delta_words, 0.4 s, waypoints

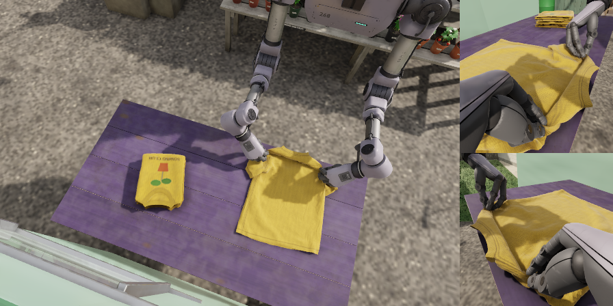R 161 1110 509, 47 86 22, 35 4 -93, 0, tips 14 43 124, 21 54 126, 5 56 125, -11 52 122, -29 53 110. L 398 1109 426, -23 86 46, 86 -4 51, 0, tips 12 -40 125, 21 -51 126, 5 -55 125, -11 -52 122, -30 -54 110. Base. Camera 1138, 1 91 41, 100 -1 0

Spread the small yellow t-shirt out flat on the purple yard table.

R right 0 open 38t502477500i502520499m500517500r498524499l496519500 L right 0 open 38t503521500i502477500m500481501r498473499l496482499
